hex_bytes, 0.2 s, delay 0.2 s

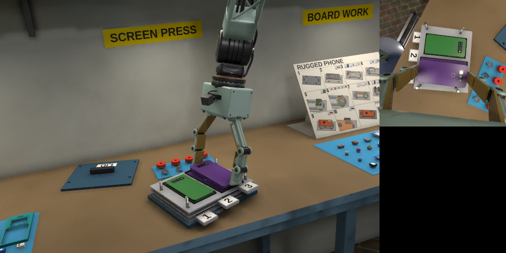R 36 416 844, -21 97 -12, -57 -2 82, 155. Base. Camera 1277, -3 31 95, 100 9 0

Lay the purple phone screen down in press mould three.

8218067EE8237067E72C2800800800
